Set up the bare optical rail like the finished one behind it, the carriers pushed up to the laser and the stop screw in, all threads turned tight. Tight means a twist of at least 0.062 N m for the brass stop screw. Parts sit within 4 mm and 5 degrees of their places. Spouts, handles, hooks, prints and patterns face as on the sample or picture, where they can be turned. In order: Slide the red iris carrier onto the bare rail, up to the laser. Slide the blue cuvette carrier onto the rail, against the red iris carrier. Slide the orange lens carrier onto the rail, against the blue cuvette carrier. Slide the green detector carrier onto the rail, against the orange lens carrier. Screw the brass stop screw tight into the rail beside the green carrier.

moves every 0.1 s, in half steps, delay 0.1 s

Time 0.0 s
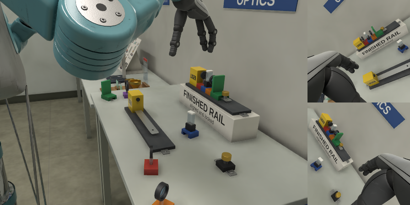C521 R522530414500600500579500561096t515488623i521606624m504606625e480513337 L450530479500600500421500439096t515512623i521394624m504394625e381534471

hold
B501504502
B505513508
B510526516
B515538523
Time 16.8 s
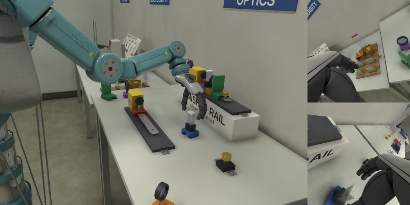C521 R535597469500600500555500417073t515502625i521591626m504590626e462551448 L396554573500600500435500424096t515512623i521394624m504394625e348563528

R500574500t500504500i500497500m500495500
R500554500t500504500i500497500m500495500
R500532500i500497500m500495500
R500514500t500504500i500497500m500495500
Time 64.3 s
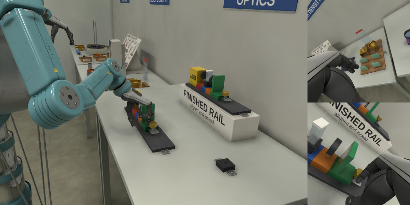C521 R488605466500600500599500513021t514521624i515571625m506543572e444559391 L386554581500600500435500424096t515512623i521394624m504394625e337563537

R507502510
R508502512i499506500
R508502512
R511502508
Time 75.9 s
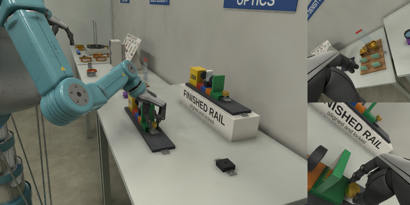C521 R501606467501600500599500513004t503532624i527558626m507545568e449559396 L386554581500600500435500424096t515512623i521394624m504394625e337563537

Rt514508498i493488495
Rt514509498
Rt514509498i497487495m500500501
Rt510508498i500489496
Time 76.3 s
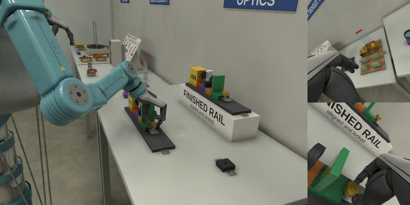C521 R501607466501600499599499512006t506531623i518559625m507545568e449559395 L387554580500600500435500424096t515512623i521394624m504394625e337563537

Rt509500500i499496498
Rt508491501i499505500
Rt508489502i499507501
hold
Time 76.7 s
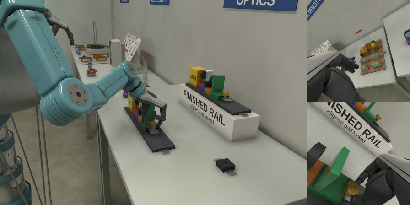C521 R501607466500600499599500513013t510526624i515562625m507545569e449559395 L386554581500600500435500424096t515512623i521394624m504394625e337563537

Ri500503500
hold
hold
Rt500501500i500501500m500500501
Rt501503500i500504500m499499504
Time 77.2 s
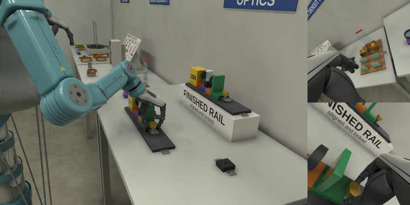C521 R501607467500600500599500512021t515520625i515566625m507545569e449559396 L386554581500600500435500424096t515512623i521394624m504394625e337563537

hold
R500498500t500502500i500504500m499499504
R500486500t500495500i500508500
R501468497t500489500i500512500m500500501
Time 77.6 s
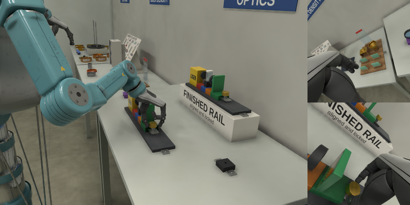C521 R501606467500600500599500512020t515522625i516570625m506544574e449559396 L386554581500600500435500424096t515512623i521394624m504394625e337563537

R499448485t500484500i500516500e516480481
R498434468t500482500i500518500e517472465
R498430450t500481500i500518500e512464450
R497434444t500481499i500518499e506462444
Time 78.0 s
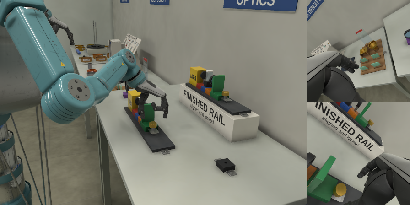C521 R501595463500600500599500512047t515505625i515590626m506544574e451555392 L386554581500600500435500424096t515512623i521394624m504394625e337563537

R497450453t500486498i500513498
R499470470
R501486484
hold
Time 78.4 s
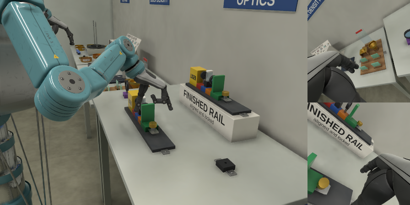C521 R500586454500600500599500513071t515489623i515606624m506544574e452549382 L386554581500600500435500424096t515512623i521394624m504394625e337563537

hold
hold
hold
hold
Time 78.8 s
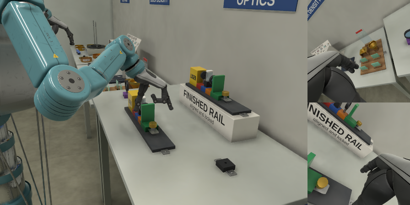C521 R500585454500600500599500512072t515488623i515606624m506544574e452548382 L386554581500600500435500424096t515512623i521394624m504394625e337563537

hold
hold
hold
hold
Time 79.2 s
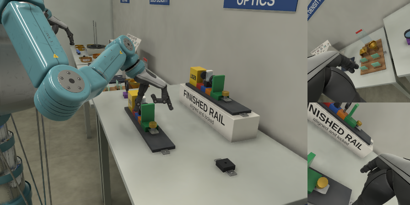C521 R500585454500600500599500512072t515488623i515606624m506544574e452548382 L386554581500600500435500424096t515512623i521394624m504394625e337563537

done
